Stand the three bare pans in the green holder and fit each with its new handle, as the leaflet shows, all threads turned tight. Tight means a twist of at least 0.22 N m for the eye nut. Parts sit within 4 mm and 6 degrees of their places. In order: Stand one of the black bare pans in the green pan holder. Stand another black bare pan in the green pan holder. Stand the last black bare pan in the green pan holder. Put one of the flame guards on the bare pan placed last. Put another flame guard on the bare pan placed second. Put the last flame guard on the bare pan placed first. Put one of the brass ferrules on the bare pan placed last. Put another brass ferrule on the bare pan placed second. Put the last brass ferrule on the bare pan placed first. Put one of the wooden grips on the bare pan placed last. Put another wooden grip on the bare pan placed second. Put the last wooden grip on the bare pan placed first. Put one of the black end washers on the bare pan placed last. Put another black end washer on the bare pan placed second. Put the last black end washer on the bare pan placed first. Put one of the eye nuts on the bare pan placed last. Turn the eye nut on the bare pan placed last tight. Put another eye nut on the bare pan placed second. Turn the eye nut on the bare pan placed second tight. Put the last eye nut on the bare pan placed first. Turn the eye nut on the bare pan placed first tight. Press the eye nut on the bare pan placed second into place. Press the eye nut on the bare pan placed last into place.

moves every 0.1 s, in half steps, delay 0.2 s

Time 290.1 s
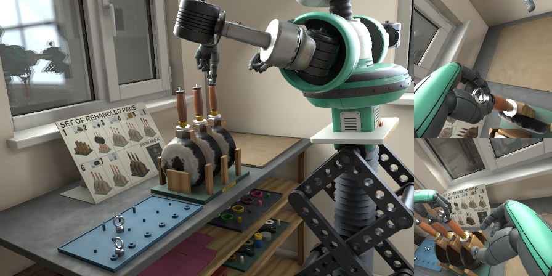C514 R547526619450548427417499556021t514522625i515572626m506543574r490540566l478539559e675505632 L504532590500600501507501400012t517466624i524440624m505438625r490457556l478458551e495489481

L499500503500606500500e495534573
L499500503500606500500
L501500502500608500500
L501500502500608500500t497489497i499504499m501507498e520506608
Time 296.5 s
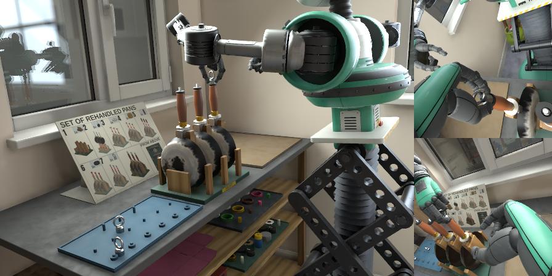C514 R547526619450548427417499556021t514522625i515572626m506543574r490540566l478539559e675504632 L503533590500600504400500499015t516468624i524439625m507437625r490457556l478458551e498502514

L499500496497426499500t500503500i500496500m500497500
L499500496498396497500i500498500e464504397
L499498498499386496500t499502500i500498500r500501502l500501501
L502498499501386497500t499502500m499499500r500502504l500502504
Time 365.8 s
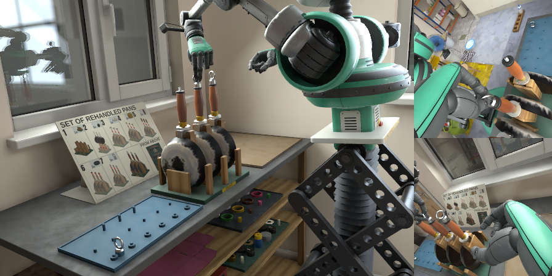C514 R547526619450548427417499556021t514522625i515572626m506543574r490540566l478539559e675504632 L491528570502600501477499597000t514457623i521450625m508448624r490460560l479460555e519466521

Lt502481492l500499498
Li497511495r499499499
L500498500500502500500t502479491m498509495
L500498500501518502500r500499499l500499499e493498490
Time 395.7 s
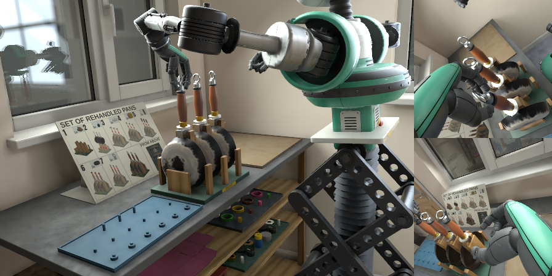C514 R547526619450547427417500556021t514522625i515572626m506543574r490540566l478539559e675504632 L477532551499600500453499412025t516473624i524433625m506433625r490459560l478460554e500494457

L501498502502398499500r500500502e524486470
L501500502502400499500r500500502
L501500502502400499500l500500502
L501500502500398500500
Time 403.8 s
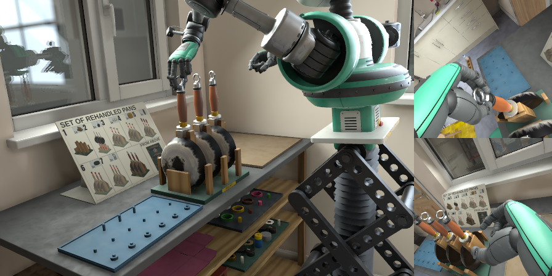C514 R547526619450548427417500556021t514522625i515572626m506543574r490540566l478539559e675504632 L477532551500600501552500585014t516466623i523438624m506436624r490460562l479460556e503471490

Lt501486496l500500498
Li499506498m500508497r500499497l500500498
L500498500500510500500t501485495i499507498l500499498
L500498500500550500500m500509497
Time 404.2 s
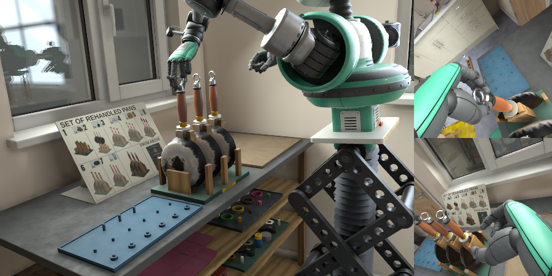C514 R547526619450548427417500556021t514522625i515572626m506543574r490540566l478539559e675504632 L477532551500600501553500585013t516466623i523438624m505437624r490460559l479460553e503471490

L499498498500590500500i499508498r499499499l500499499e503498431
L501498497500608500500t499485494l500499499
L502500496501612502500r500499499
L502500499501614502500e506538391
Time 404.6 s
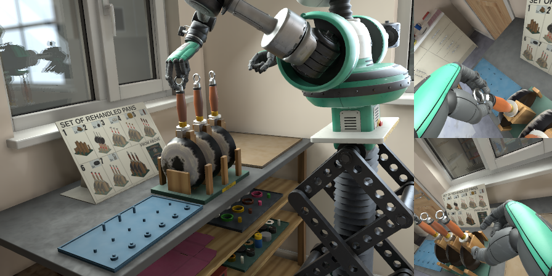C514 R547526619450547427417500556021t514522625i515572626m506543574r490540566l478539559e675504632 L477532551500600500584500555013t517466623i523439624m505437624r490459557l478459551e503471483

L500500500500614500500
L501500502500614500500e514556400
L500500500502612499500
L500500500503608501500
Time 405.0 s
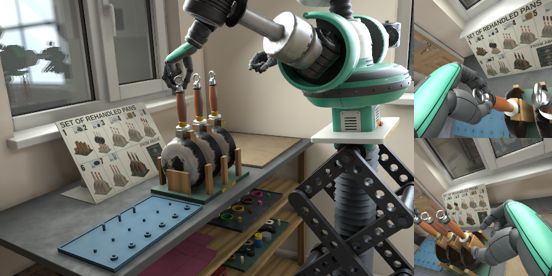C514 R547526619450547427417500556021t514522625i515572626m506543574r490540566l478539559e675504632 L477532551500600499597500476013t517466623i523439624m505438624r490458556l478458551e504478461

L499500498503606501500
L497500499502604499500t498484495i499506498r499499500e505532475
L498498501502602499500e493528497
L498498501502606499500e479532519
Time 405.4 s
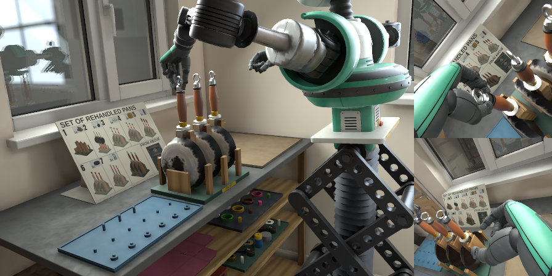C514 R547526619450548427417499556021t514522625i515572626m506543574r490540566l478539559e675504632 L477532551499600500552500415013t516466623i523439624m505438624r490458556l478458551e506490447

L498500501501610497500
L498500501501612497500
L499500503501614497500
L499498503501614497500t497484494
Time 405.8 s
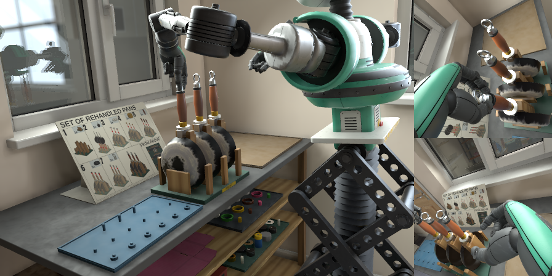C514 R547526619450548427417499556021t514522625i515572626m506543574r490540566l478539559e675504632 L477532550498600500478499402013t516466624i523439624m505438624r490457556l478458551e503496450

L499498503501614497500t497485494m500507497e467496600
L501500502500614500500t498493498i500503499m500503499
L502498503500614500500t501500500i500499500m500501500
L504498502497582499500t500501500m500499500e492494579
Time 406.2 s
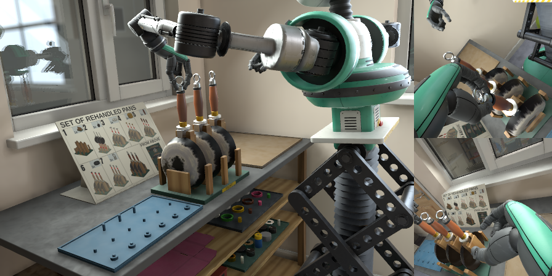C514 R547526619450548427417499556021t514522625i515572626m506543574r490540566l478539559e675504632 L477532550499600501414500449013t516466624i523439624m505438625r490457556l478458551e496496467

L502500503496536498500t500502500i500498500m500498500
L502498499497478499500t499502500i500498500m500498500
L501500497499426498500t499503500i500497500m500497500
L499500496500398500500t500502500e515502406
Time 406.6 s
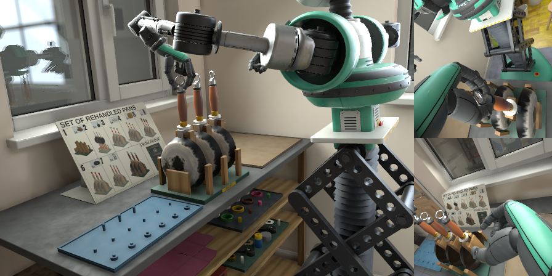C514 R547527619450547427417500556021t514522625i515572626m506543574r490540566l478539559e675504632 L477532551499600501400499492018t517469624i523437625m505436625r490457556l478458551e494495482

L501498497502388499500t500502500i500499500m500499500r500500501l500500501
L502498499502388499500t500502500i500499500r500502504l500501501
L503498501502388499500t499502500i500499500m501499500r500501503l501502505e537500407
L501500502502388499500t499502500i500498500r501503504l500501503
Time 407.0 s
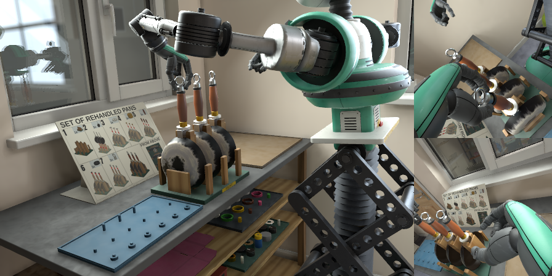C514 R547526619450548427417500556021t514522625i515572626m506543574r490540566l478539559e675504632 L477532551499600500430499428022t516471624i523435625m505433625r490457557l478458551e496496466

L501498502502388499500r500501505l501501505
L503500501502390499500l501501504
L503498501502392499500r500499503l501501504
L501498502503392501500r500500502l500500502e512478490
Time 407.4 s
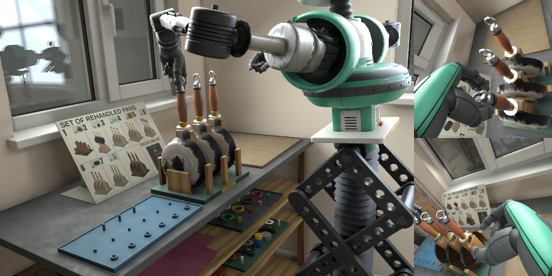C514 R547526619450548427417499556021t514522625i515572626m506543574r490540566l478539559e675504632 L477532551499600499503499400026t515473624i523433625m506432625r490460563l478460557e503496450

L501500502501392502500i500500501r500500502l500500501
L501498502500392500500
L499500503500390500500
L498500501500388500500e480444580
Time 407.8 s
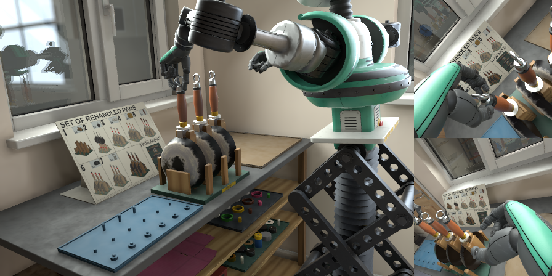C514 R547526619450548427417499556021t514522625i515572626m506543574r490540566l478539559e675504632 L477532551500600500572500430026t515474624i523432625m506432625r490460566l479461559e505492447

L500500500498388501500
L500498500498388501500
L501498502497388499500e489460607
L501500502497388499500t500497501i500504500m500504501e502454606
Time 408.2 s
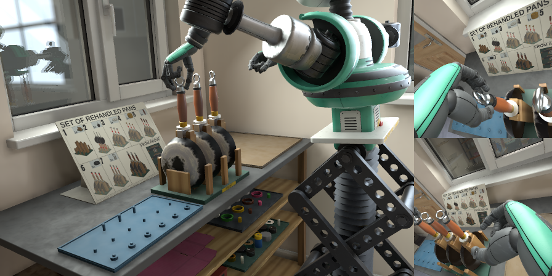C514 R547526619450548427417499556021t514522625i515572626m506543574r490540566l478539559e675504632 L477532551500600501600500503026t515474624i523433626m506432625r490460566l479461559e502482462

L501500502497388499500t500496499i500503499m500502499e515448604
L501496502498412501500t500499500i500503500m500501500e517460577
L502496499498454501500t500497499i500502499m500502499
Lt500492498i500505499m500505499r500500498l500500498
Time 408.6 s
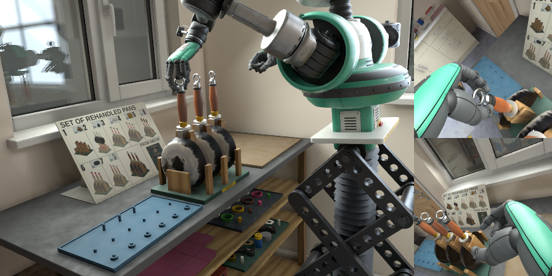C514 R547526619450548427417499556021t514522625i515572626m506543574r490540566l478539559e675504632 L477532551500600501568499573020t516471624i523436625m506435625r490460566l479461559e502473483

Lt500501500i500501500m500499500r500500501l501500500
L500500500t500497500i500502500m500501500r500500499
Lt501489497i499505498m500504498r500500497l500500498
Lt501483494i499509497m500508497r500500497l500500497
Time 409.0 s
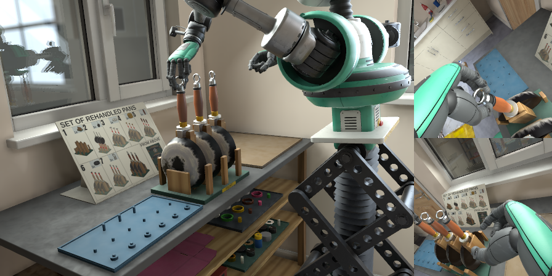C514 R547526619450548427417500556021t514522625i515572626m506543574r490540566l478539559e675504632 L477532551499600501560500580018t516469624i524437625m506436625r490460566l479461559e503471488

Lt501488496i499507498m500506498r500500497
Lt500488496i499508498m499507498r500500497l501499498
Ll501499498
Lr500500497l501499498
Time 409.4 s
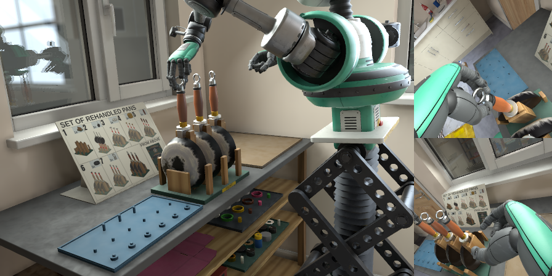C514 R547526619450548427417500556021t514522625i515572626m506543574r490540566l478539559e675504632 L477532551499600500560500580014t516467623i524439625m506437624r490460562l479461556e503471488

Lm500506498l500500498
Lr500499497l500500498
L500500500500524500500
L499500498500566500500l500499498
L501500497500598500500t500491497i499505498m500504498r500499499e504504419
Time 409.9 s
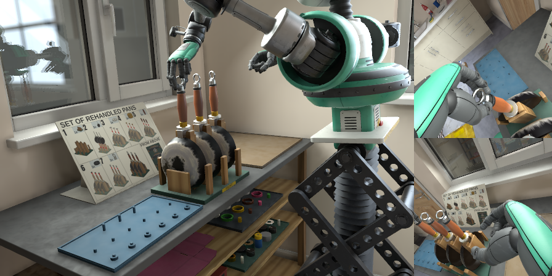C514 R547526619450548427417500556021t514522625i515572626m506543574r490540566l478539559e675504632 L477532551499600500561500579013t516467623i524439625m506438624r490459558l479460553e503471488

L501500497500610500500t500489497
L501500497500612500500t500487496i499506498m500506498r499499499l500499499
L500500500502612499500t500485496i498508498r499499499e510544394
L500500500502610499500t500485495m500507497
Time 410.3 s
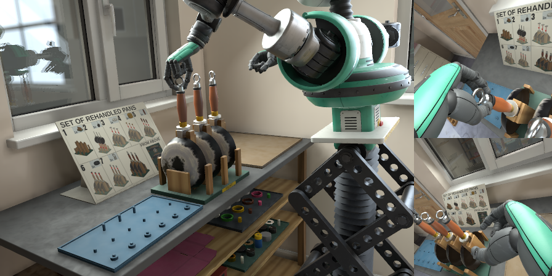C514 R547526619450547427417499556021t514522625i515572626m506543574r490540566l478539559e675504632 L477532551500600500598500522013t516467623i524439625m506438624r490458557l478459551e503473474

L500500500500610500500r500499499
L499500498501610502500i499508497
L499500498503608501500e514548448
L497500499502606499500
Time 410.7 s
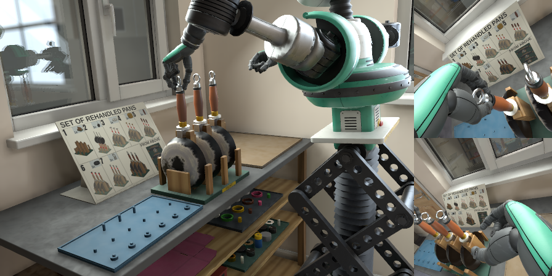C514 R547526619450548427417499556021t514522625i515572626m506543574r490540566l478539559e675504632 L477532551500600499584500445013t516466623i523439625m506438624r490457556l478458551e505484454

L498500501502604499500
L498500501502602499500
L497500502502604499500
L497500502501610497500
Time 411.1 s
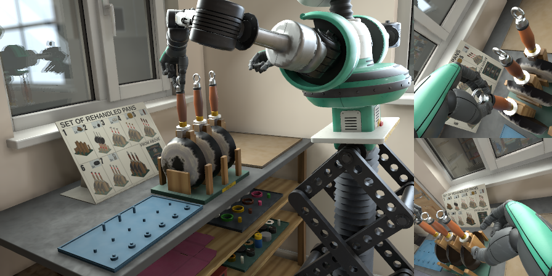C514 R547526619450548427417499556021t514522625i515572626m506543574r490540566l478539559e675504632 L478532551499600499523499403012t516466623i524441624m506438624r490457555l478458550e506492447

L498500501501612497500
L499500503501612497500
L499500503501612497500
L499498503500612500500t499490497i499504499m500504499e471494602
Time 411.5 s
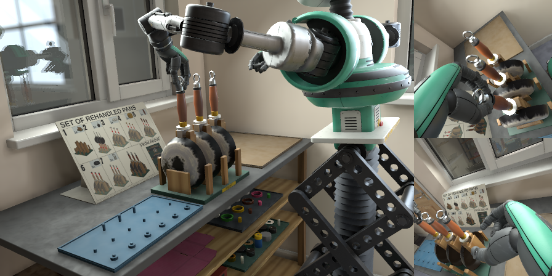C514 R547526619450548427417499556021t514522625i515572626m506543574r490540566l478539559e675504632 L477533550498600500447499415012t517466623i524440624m506438624r490457555l478458550e500494456

L501498502500612500500t500498500i500501500m500501500
L502500503499598498500t500501500i500499500m500499500
L502500503496558498500t500501500
L500500500497508499500t499502500i500498500m500498500
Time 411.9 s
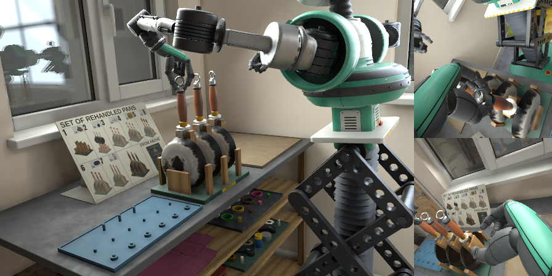C514 R547526619450548427417499556021t514522625i515572626m506543574r490540566l478539559e675504632 L477532551498600502402499479014t517468624i524440625m505437625r490457555l478458550e494494475

L501498497500452500500t499502500i500498500m500497500e504498459
L501500497500414500500t499502500i500497500m500497500
L501500497499396498500e518500407
L500496500502394499500t500501500m500501500r500500501
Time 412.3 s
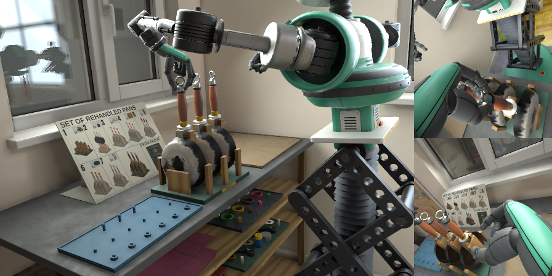C514 R547527619450548427417500556021t514522625i515572626m506543574r490540566l478539559e675504632 L477533551498600500404499472019t517470624i524437625m505434624r490457555l478458550e494494479

L502498499502394499500t500501500i500499500m500501500r500501502l500501501
L502500499502392499500t500501500i500499500e535502415
L501498502502392499500i500499500m500499500r500501502l500500503
L501498502502394499500t500501500i500499500
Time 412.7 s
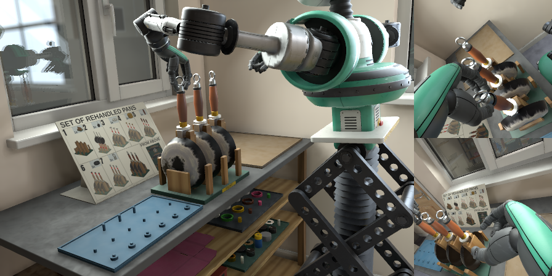C514 R547526619450548427417500556021t514522625i515572626m506543574r490540566l478539559e675504632 L477533551499600499450499413022t516471624i524435625m505434624r490458557l478459551e498495460

L503498501503396501500t499501500r500501503l500500502
L502500499501398502500i500499500r500501504l500500502e521484474
L501500502500400500500t499501500r500501504
L499498503500398500500m501499500r500500503l500500502
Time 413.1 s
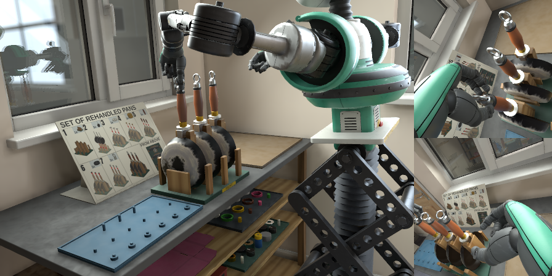C514 R547526619450548427417499556021t514522625i515572626m506543574r490540566l478539559e675505632 L477533551499600500523500403024t516473624i524434625m505433624r490459560l478459554e505495447

L499500503500396500500i500499501m501499501r500500502l501502503
L498498501498394501500r500500502l501502503e487446554
L500500500498394501500t500501500r500500502l501501503
L500498500499392503500r500500502
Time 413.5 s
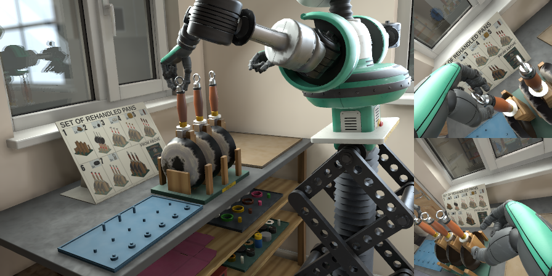C514 R547526619450548427417499556021t514522625i515572626m506543574r490540566l478539559e675504632 L477533551501600500583500444026t515473624i524433625m506432625r490460564l478460557e505489449

L500500500498392501500l500500501e488448599
L500500500497394499500t500498501i499504500m500503500
L500498500497394499500t500499500i499503499m500501499
L501498502498400501500t500492498i499506498m500504498r500500499l501500499e496480593
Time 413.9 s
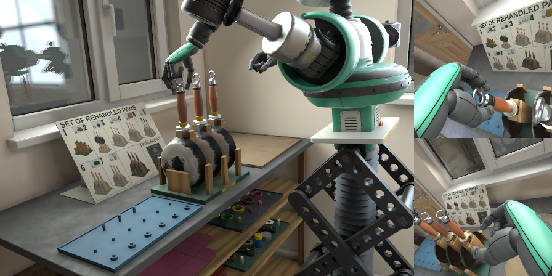C514 R547526619450548427417500556021t514522625i515572626m506543574r490540566l478539559e675504632 L477533551500600501599500517027t515474624i524433626m506432625r490460566l478460559e503478466

L501500502498436501500t500499500i500501500m499500500r500500501l501500500
L502500499497474499500t500494499i500503500m500503500r500500499
L501500497t501489497i500506499m500506499r500500497l500500498
Lt501487496i499507498m500507498
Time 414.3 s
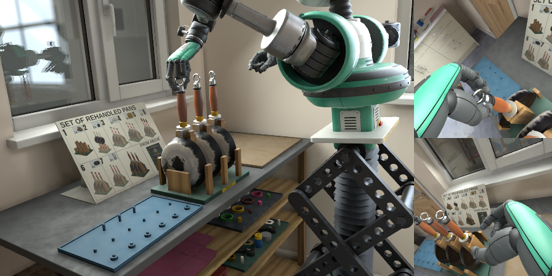C514 R547526619450548427417500556021t514522625i515572626m506543574r490540566l478539559e675504632 L477533551499600501574500567019t515470624i523437625m506435625r490460566l479460559e502473483

Lt501484495i499508497m500508497r500500497l500500497
Lt501485495r500500497l501500498
Lt501484495i499508498m499509497l501499498
Lr500500497l500499498
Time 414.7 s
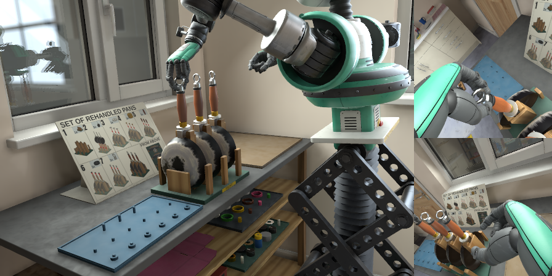C514 R547526619450548427417500556021t514522625i515572626m506543574r490540566l478539559e675504632 L477533551500600500574500568013t516466623i524440624m506437625r490460562l479460556e502473484

Ll500500498
Lr500499497l500500498
L500498500500508500500
L500498500500546500500l500499498
